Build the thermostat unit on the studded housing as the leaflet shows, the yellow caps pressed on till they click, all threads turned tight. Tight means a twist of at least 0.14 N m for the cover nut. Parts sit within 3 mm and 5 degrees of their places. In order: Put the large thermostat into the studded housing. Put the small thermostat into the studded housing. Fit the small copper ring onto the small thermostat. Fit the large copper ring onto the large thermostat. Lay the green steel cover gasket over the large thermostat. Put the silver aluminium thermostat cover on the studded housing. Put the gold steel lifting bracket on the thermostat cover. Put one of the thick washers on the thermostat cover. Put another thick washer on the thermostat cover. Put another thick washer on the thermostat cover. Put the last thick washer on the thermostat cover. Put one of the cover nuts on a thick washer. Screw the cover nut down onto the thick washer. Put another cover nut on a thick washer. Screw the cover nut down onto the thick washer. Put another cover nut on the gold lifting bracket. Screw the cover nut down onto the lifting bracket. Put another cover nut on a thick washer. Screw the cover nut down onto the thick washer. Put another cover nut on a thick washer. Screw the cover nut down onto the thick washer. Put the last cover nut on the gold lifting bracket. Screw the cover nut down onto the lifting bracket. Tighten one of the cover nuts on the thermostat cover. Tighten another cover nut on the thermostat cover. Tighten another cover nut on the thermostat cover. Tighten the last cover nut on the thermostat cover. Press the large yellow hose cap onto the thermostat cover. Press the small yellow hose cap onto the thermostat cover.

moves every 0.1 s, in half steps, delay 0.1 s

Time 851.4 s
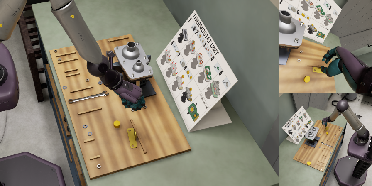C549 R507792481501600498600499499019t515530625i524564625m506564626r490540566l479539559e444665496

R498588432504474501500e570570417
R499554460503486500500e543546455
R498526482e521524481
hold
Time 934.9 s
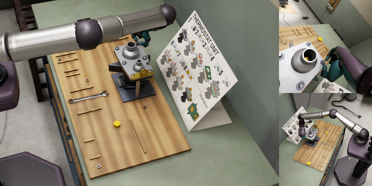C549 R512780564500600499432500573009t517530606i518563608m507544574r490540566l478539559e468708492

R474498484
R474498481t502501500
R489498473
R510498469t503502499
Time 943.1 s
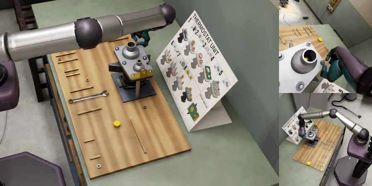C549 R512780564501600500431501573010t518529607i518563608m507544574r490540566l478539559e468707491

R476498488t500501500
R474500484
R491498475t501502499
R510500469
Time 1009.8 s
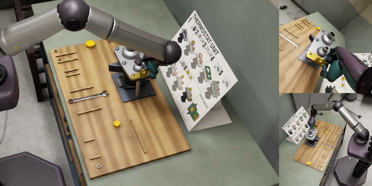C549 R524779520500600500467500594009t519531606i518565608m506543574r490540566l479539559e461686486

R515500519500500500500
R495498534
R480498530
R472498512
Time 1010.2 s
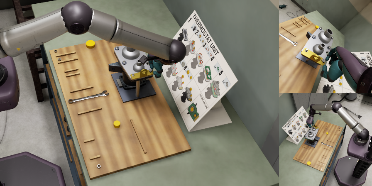C549 R527780524500600500467500594008t518531606i518564608m506543574r490540566l479539559e462688488

R470498497
R467498491
R478500477t505501500
R495498465t504501499
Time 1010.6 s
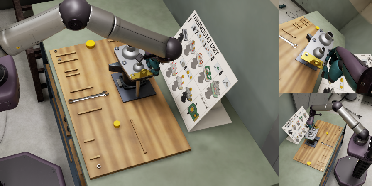C549 R524780523500600500467500594009t515529607i518564608m506543574r490540566l479539559e460685487

R513500471
R522500488t500500499
R526500508t499500500
R530500512
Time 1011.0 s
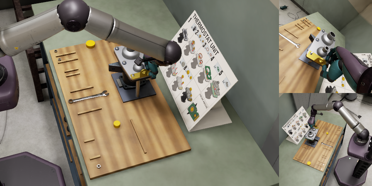C549 R525779520500600500466500594009t519530606i518565608m506543574r490540566l479539559e461687486

R520500508
hold
hold
hold
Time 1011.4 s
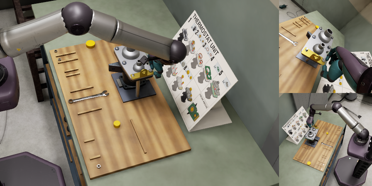C549 R528780521500600500467500594008t518530606i518564608m506543574r490540566l479539559e462690486

R499498501
hold
R499480501500504500500t500498500i500502500
R499444499500510500500e483468503
R490412485499526499500i500501500e462426497
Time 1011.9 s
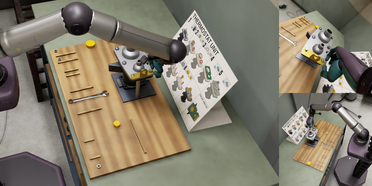C549 R528779522500600500467500594009t518530606i518564608m506543574r490540566l479539559e462689486

R475398460496544496500e435390488
R455418431491562495500
R441458403487574490500
R433502390483580486500
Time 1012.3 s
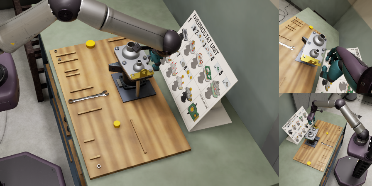C549 R525764515502600497493503600011t518529606i518565608m506543574r490540566l479539559e449668484

R433532390481584482500
R436550396482584481500
R439562401485582481500
R445562410488576481500
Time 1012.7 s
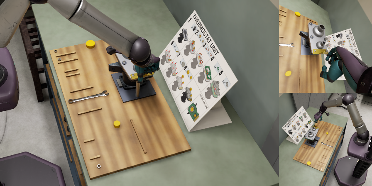C549 R514769497507599485540511591011t518529606i518565608m506543574r490540566l479539559e435656481

R452556422492564485500
R460546435497552486500e486494442
R466540443500544489500e492504415
R467538450501538493500e497508434
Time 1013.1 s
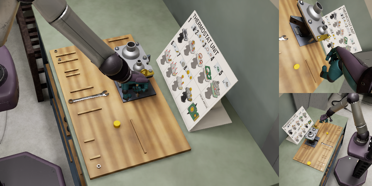C549 R507778484509597479571508570011t518529606i518565608m506543574r490540566l479539559e432654472

R470532456501530496500e504506476
R475526463503526497500e509504520
R479522467504522496500e514504541
R482522467504522496500e518506545
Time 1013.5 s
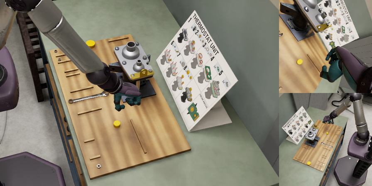C549 R503783477508597478581506558011t518529606i518565608m506543574r490540566l479539559e432655468

R483522465507522496500e518508545
R483522465506522497500e521512542
R476530455508522497500e528520535
R461550428516526501500e546536513
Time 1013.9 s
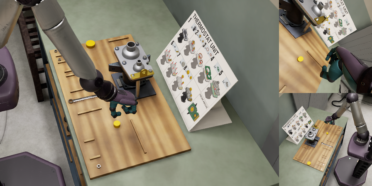C549 R500787471507598481589502546011t518529606i518565608m506543574r490540566l479539559e436657477

R446570397524528504500e557554469
R434586377527520506500e560570419
R433588373526510508500
R431588380520502508500
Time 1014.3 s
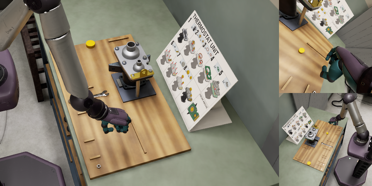C549 R491799456503600492594499534011t518529606i518565608m506543574r490540566l479539559e446667468

R439584396514500505500
R451580418
R466566443
R479542469
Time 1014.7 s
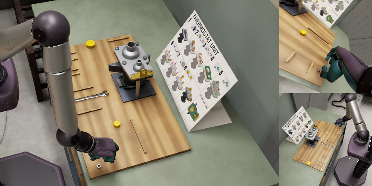C549 R482813439501600501594499533011t518529606i518565608m506543574r490540566l479539559e451680453

hold
hold
R497500500
hold
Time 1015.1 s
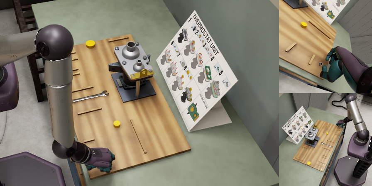C549 R480817437501600501594499533011t518529606i518565608m506543574r490540566l479539559e452682451

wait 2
R493510507499506501500
R490522513499512501500
R489530514499512501500
R492528509
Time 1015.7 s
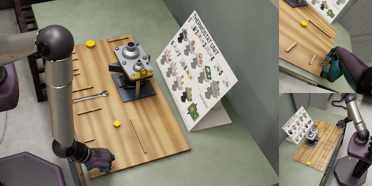C549 R480819437500600500595500531011t518529606i518565608m506543574r490540566l479539559e452683451

R496518504
hold
hold
Rt499505500i500496501
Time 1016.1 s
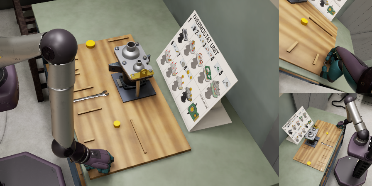C549 R479822438500600500596500527011t518529606i518565607m506543574r490540566l479539559e454686451

hold
Rt500504500i500496501
R494502500t500502500i500495500
Ri501495500
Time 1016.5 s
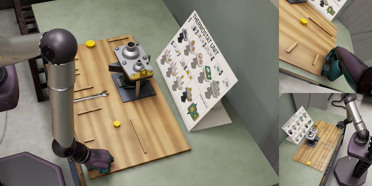C549 R479822439500600500596500527005t517533606i518562608m506543574r490540566l479539559e454686451

Rt500502500i501495500
Rt500499499i500498499
Rt501501498i501497498m500500498r500500498l500500499
Rt501503498i501495498m500500497r500500497l501500497
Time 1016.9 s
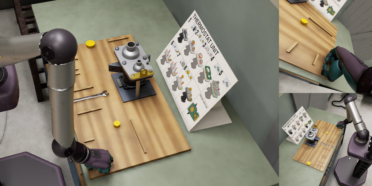C549 R479822439500600500596500527003t517533606i518560607m506543574r490540566l478539559e454686451

Rm500500497
Rt500504499m500500497r500500497
Ri500495499m500500497r500500497l501500498
Rt500504499m500500497l500500498
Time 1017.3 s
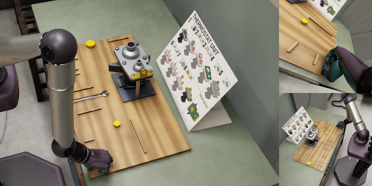C549 R479822439500600500596500527002t518534605i519559607m506543570r490540563l479539556e454686451

Rm500500497r500500497l500500498
Rt500505498i501495498m500500497l500500498
Rm500500497r500500497l500501498
hold
